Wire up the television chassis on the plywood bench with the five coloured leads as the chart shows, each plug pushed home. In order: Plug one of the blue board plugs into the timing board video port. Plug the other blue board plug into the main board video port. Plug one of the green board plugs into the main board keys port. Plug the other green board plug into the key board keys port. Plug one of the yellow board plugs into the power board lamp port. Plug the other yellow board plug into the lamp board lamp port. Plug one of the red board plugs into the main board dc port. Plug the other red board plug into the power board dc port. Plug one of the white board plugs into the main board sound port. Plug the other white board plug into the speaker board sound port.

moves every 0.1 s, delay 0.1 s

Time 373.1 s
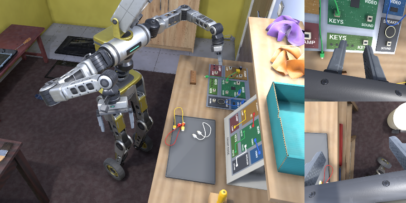C544 R466705424511595471401509490110e394684454 L604744590524594474473481406030e549696660

B500500532
R499500500 L500500499 B500500523
B500500514
R498500499 L500500499 B500500506
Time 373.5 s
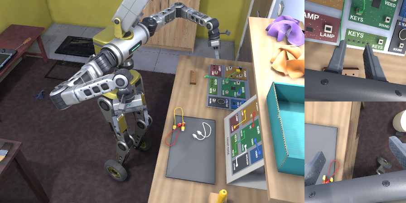C544 R479705426514595472402509481110e406684449 L602744603526594476482481404030e539696669

L500500499500501500500
hold
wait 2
B500500499
B500500493
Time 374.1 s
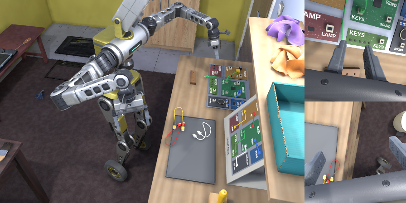C544 R480705426514595472402509481110e407685448 L602744604526594476481481404030e538696670

B500500481
R499500500 L500500499 B500500467
B500500454
R499500499 B500500444
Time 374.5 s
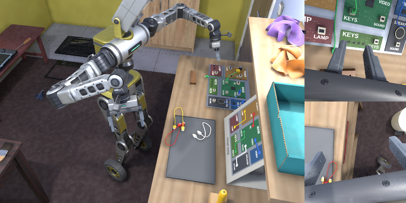C544 R472705425513595472401509486110e401685451 L603744596525594475476481405030e544696665

L500500499 B500500436
R499500500 B500500430
B500500426
L500499500 B500500426
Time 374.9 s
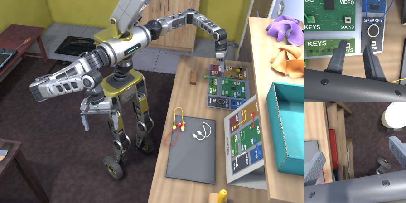C544 R443705424507595470401509505110e378685463 L605744566520594471459481411030e560696645

B500500429
L500500500 B500500434
B500500441
B500500450
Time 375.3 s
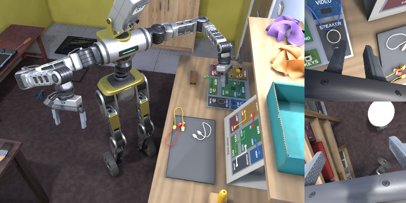C544 R411705429501595469404509526110e357685481 L600744533513594467440481422030e574696620

L500500501 B500500462
R501500500 B500500475
L501500501 B500500488
R502500499 L501500502
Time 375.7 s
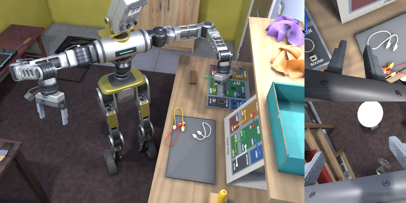C544 R394705435497595469408509538110e346685494 L594744515509594466431481430030e578696605

L501500501
hold
hold
hold
L501500513501499502500
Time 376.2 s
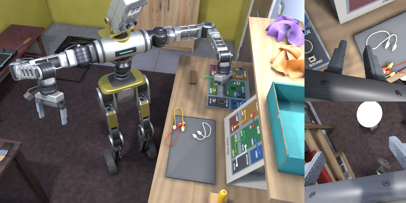C544 R394705435496595469408509538110e346685494 L594744515509594466431481430030e579696605

L502501527502498505500
L504502541502496509500
L504502550504495512500
L505502556505494515500
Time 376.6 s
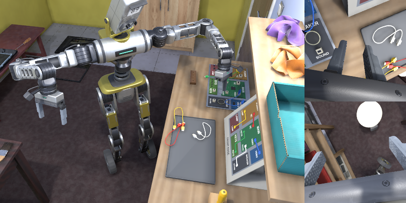C544 R394705435496595469408509538110e346685494 L595744525503595468435477428030e576693613

L505502558506493517500
L505503560508492518500
L505503560509492518500
L506502560511492518500e491497512
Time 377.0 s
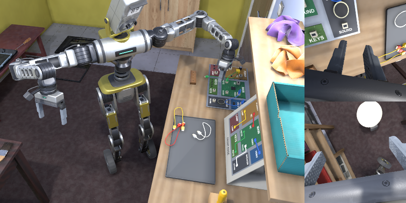C544 R394705435496595469408509538110e346685494 L597745551482595475450470419030e568687625

L505503560512492518500
L505503560513492517500
L505504561514493517500
L505507560514493516500
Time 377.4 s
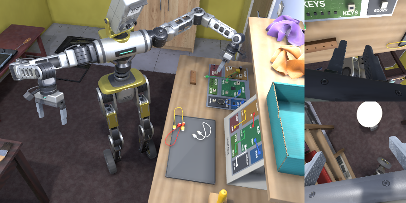C544 R394705435496595469408509538110e346685494 L599746577460590487468473409030e565686629

L504513557514494514500
L501525548515494512500
L499537536516494511500
L499542520514496508500
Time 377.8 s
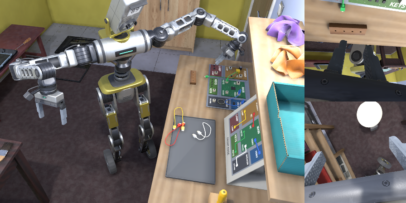C544 R394705435497595469408509538110e346685494 L600752601441581499483486402030e568686626

L499540507510498505500
L500532501506499503500
L502523500
L502513500
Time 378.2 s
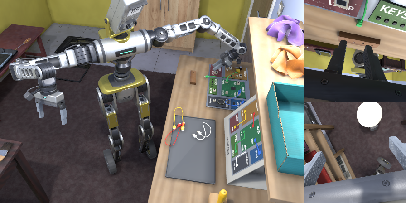C544 R394705435496595469408509538110e346685494 L599769607433574507489500401030e574694616

L501505500500500499500
hold
hold
L496502500499501495495
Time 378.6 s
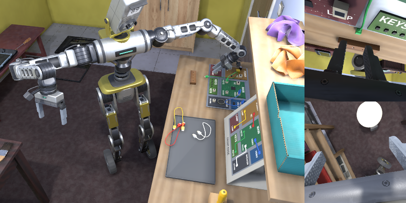C544 R394705435496595469408509538110e346685494 L600772607433574507489500401030e575695614

L492505500498502489500
L489506500498502485500
L489506499498502484500
L490506499498502486500e482484524
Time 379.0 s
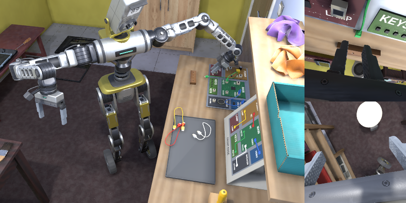C544 R394705435496595469408509538110e346685494 L597774607444583508486500401025e571688622

L490505500498502489500e484487519
L489506499498501494500
L490505499
L494503499
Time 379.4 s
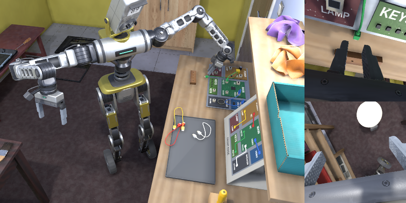C544 R394705435496595469408509538110e346685494 L592776606459591507484500401025e564682630

hold
hold
hold
L500507500500500500497
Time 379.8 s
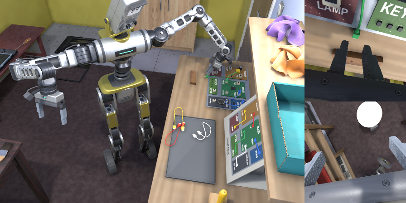C544 R394705435496595469408509538110e346685494 L591777606459591506484500401025e564682630

L499513501
L499514501
L499512500500499500500
L499509500
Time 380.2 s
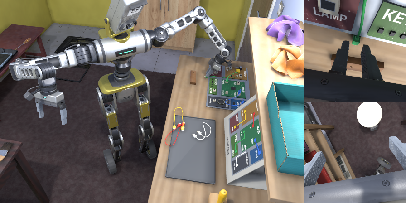C544 R394705435496595469408509538110e346685494 L590782606459591506484500401022e565684629

L500506500
hold
hold
hold
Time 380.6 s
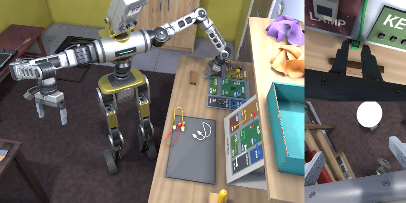C544 R394705435496595469408509538110e346685494 L590784606459591506485500401022e566685627

L500500500500500500478
hold
hold
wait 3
L500487500
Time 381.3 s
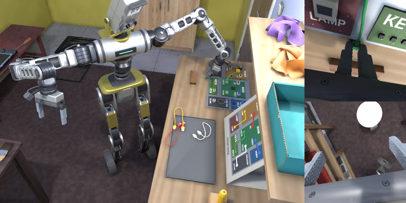C544 R394705435496595469408509538110e346685494 L590784606459591506485500401011e566685627

L500475500499502499500
L500470499493506498500
L500471497486511497500
L500474496483514495500
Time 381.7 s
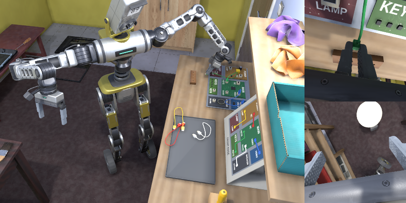C544 R394705435496595469408509538110e346685494 L590776606461592504481496402011e562681632

L500476495483514493500
L500478493484514492500
L500480492484515491500e476500519
L500481492484515490500e477504518
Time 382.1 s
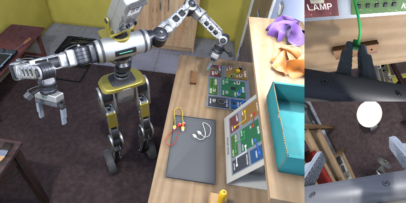C544 R394705435496595469408509538110e346685494 L590765604470595488459476412011e552677640

L500482491484515490500e479507516
L501484489485516490500
L502485488486516490500
L504487486486516490500
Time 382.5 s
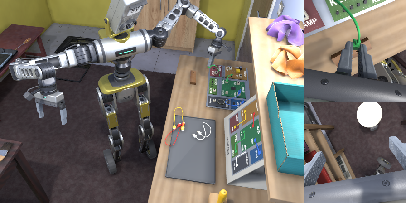C544 R394705435496595469408509538110e346685494 L591757599480594472435465432011e543679647

L506491484486516490500
L507496482486516490500
L508500482486516489500
L509504481486516489500
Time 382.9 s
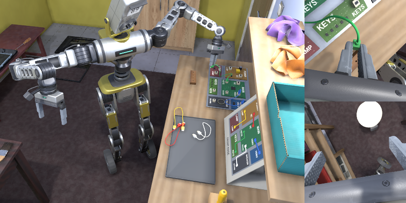C544 R394705435496595469408509538110e346685494 L593753593485589457416465458011e540685650

L509507481486516489500
L508511481487516489500
L506514480487516488500
L504517479486515488500
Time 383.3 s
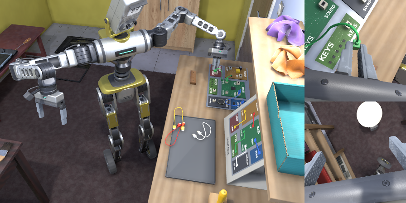C544 R394705435496595469408509538110e346685494 L597756584487581442404475487011e542695649

L503520479486515489500
L501521481488513489500
L499521483490510490500
L497518486494506493500
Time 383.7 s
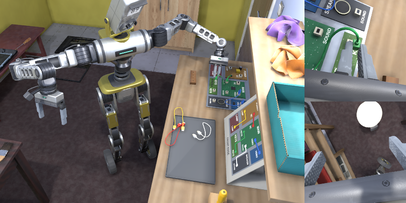C544 R394705435496595469408509538110e346685494 L598764575486570430401492512011e545706647

L497514489497503496500
L499508494
hold
hold
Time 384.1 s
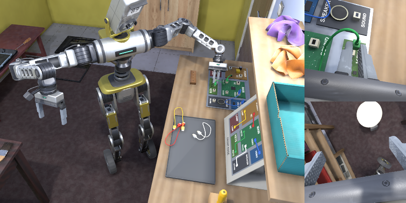C544 R394705435496595469408509538110e346685494 L597771570486566427402500518011e545711645

hold
hold
L500506499500501500500
L500511498
L501512498
